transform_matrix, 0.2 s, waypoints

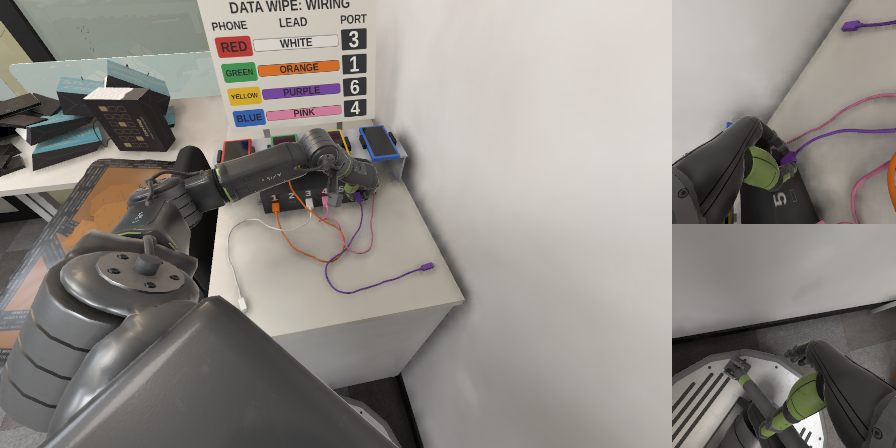R 43 -219 411, 13 57 -81, 9 -82 -57, 96, tips 15 -12 123, 21 106 124, 4 106 125, -13 107 122, -28 104 102. L 540 312 923, 22 24 -94, -71 70 1, 4, tips 17 -34 124, 17 -61 126, 7 -45 62, -11 -43 56, -22 -42 50. Base. Head 37 50. Camera 82 47 1434, 52 38 -77, 60 -80 0
right matrix: 0.988 0.090 0.126 0.043 0.001 -0.819 0.574 -0.219 0.155 -0.567 -0.809 0.411; gripper: 0.096; thumb: 0.015 -0.012 0.123; index: 0.021 0.106 0.124; middle: 0.004 0.106 0.125; ring: -0.013 0.107 0.122; little: -0.028 0.104 0.102
left matrix: -0.664 -0.713 0.224 0.540 -0.671 0.701 0.241 0.312 -0.329 0.010 -0.944 0.923; gripper: 0.004; thumb: 0.017 -0.034 0.124; index: 0.017 -0.061 0.126; middle: 0.007 -0.045 0.062; ring: -0.011 -0.043 0.056; little: -0.022 -0.042 0.050
base: 0.000 0.000 0.000
head: 0.639 0.873

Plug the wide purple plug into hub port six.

right matrix: 0.988 0.091 0.127 0.043 0.001 -0.818 0.575 -0.219 0.156 -0.568 -0.808 0.411
left matrix: -0.663 -0.715 0.222 0.540 -0.672 0.700 0.243 0.312 -0.329 0.012 -0.944 0.922; gripper: 0.007; thumb: 0.017 -0.031 0.124; index: 0.016 -0.064 0.126; ring: -0.011 -0.043 0.055; little: -0.021 -0.042 0.051
